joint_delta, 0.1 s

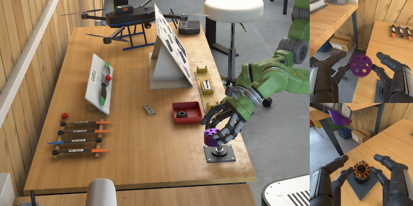R joints -33 -24 54 70 17 -50 98, 546 117 91, 67 49 -55, 59 -81 0, 60, tips 18 -38 147, 18 38 147, -18 28 150, -18 -28 150. L joints 5 -37 79 68 21 -65 104, 618 235 179, 81 3 -59, 4 -100 0, 71, tips 19 44 147, 18 -44 147, -18 -34 150, -18 34 149. Torso joints 633. Base. Camera 1106 1453 994, -22 -85 -48, -96 27 -4

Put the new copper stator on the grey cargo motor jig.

R501503493495499510495499t500500500i500500500m500488498r500512498 L500499500501500500500501t500500500i500499500m500512498r500488498 B500500500
